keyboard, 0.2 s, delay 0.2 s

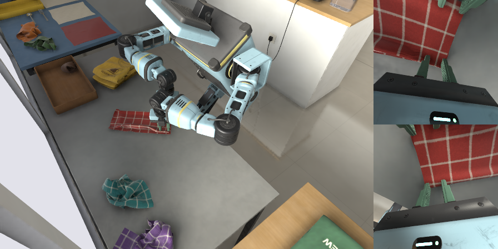R -99 932 884, -2 100 -9, -100 -2 5, 28. L -110 929 771, 2 100 9, 100 -1 -6, 29. Base. Camera 954, 0 76 65, 100 0 0

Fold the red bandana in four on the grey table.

R> f2 L> f2
